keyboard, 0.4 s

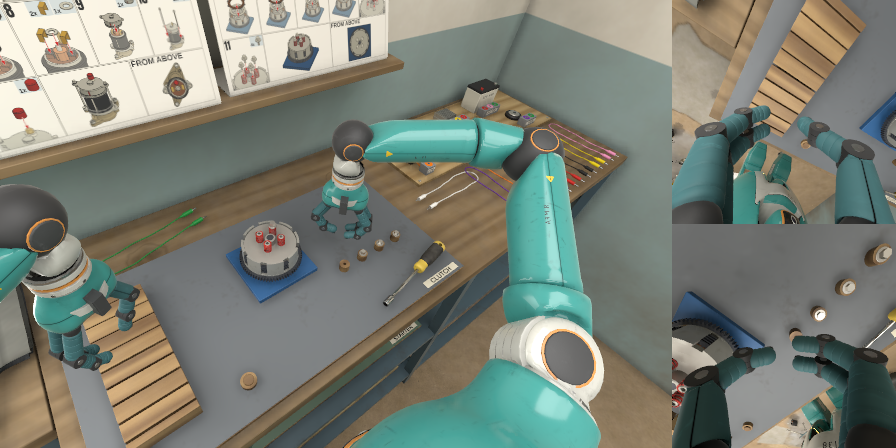R 63 584 524, 1 100 0, 99 -1 -12, 16, tips 0 -17 130, 12 16 131, -12 16 131. L -271 507 232, 0 100 0, 39 0 92, 30, tips 0 24 145, 12 -23 147, -12 -23 147. Base. Camera 692, 7 73 68, 100 -9 0

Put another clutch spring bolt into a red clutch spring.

R> d54 f46 w2 e1 L> x1
